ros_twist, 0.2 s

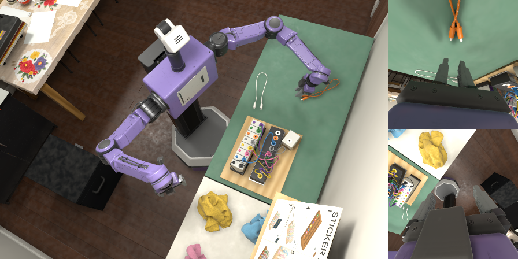R 442 -418 1209, 0 0 -100, -36 -93 0, 94. L 478 419 895, -30 -25 -92, 63 -78 1, 25. Base. Camera 836 -377 2490, -37 15 -92, 70 70 -17

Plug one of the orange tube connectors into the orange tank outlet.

right_twist: {linear: {x: 0.000, y: 0.000, z: 0.000}, angular: {x: 0.00, y: 0.00, z: 0.00}}
right_gripper: {position: 0.094}
left_twist: {linear: {x: 0.001, y: 0.034, z: -0.046}, angular: {x: -0.01, y: 0.05, z: 0.01}}
left_gripper: {position: 0.025}
cmd_vel: {linear: {x: 0.000, y: 0.000}, angular: {z: 0.00}}
